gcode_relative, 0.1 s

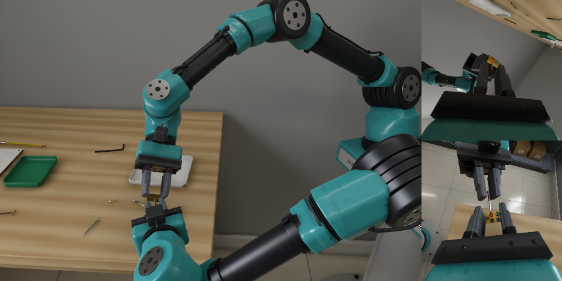R 802 5 162, 29 75 -60, 94 -12 31, 30. L 808 54 153, -7 -98 -17, 99 -5 -14, 16. Camera 866 622 664, -25 -81 -52, -95 30 -1

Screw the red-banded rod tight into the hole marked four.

T1 G91 G1 X0.0 Y0.0 Z0.0 A0.0 B0.0 C0.0 S0.0
T2 G91 G1 X0.0 Y-0.1 Z-0.4 A1.3 B10.8 C1.9 S16.3
